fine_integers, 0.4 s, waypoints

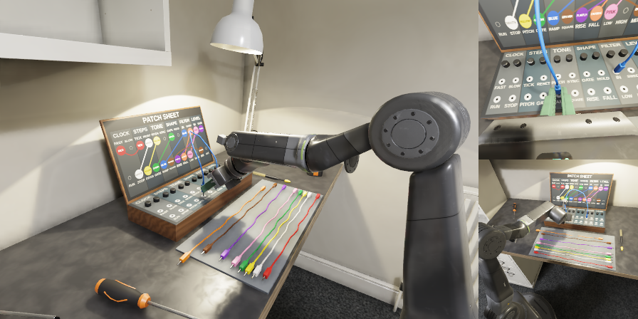R 713 110 833, 65 34 -68, 46 -89 0, 10. Camera 66 427 1183, 78 -52 -33, -54 -84 5
71322,10975,83272,-26338,-6457,-11558,986

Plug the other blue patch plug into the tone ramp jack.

71301,10961,82362,-26333,-6448,-11562,0
